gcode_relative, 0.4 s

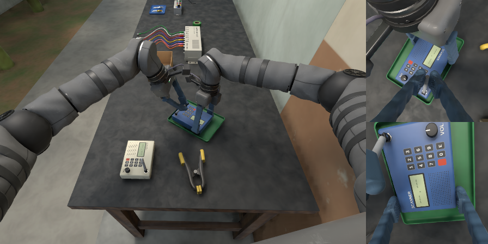R 563 -205 34, -6 6 -100, 66 -75 -9, 99. L 593 -130 110, -2 -47 -88, -87 44 -22, 6. Camera 95 -17 622, 63 -14 -77, -22 -98 0

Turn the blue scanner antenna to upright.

T1 G91 G1 X0.0 Y0.0 Z0.0 A0.0 B0.0 C0.0 S89.5
T2 G91 G1 X16.3 Y16.8 Z7.0 A3.5 B2.1 C0.2 S3.6
